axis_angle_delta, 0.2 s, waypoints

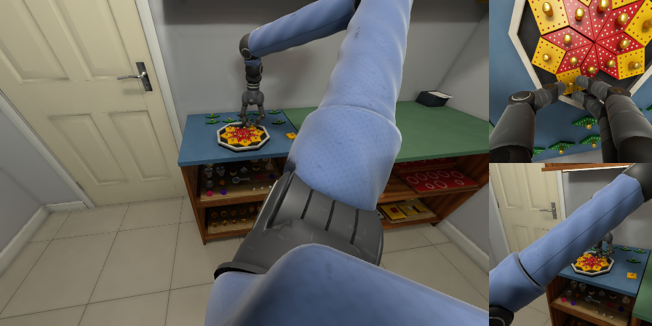R 444 -890 824, 1 0 -100, 96 26 1, 13, tips 0 -19 176, 15 18 178, -15 14 177. Base. Head -64 39. Camera 90 -85 1270, 34 -69 -63, -90 -44 0

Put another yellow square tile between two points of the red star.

position: 0.0 0.0 0.3; gripper: 1.7; thumb: 0.0 -0.3 0.0; index: 0.0 0.3 0.1; middle: 0.0 0.3 0.0
base: 0.0 0.0 0.0
head: 0.9 0.0
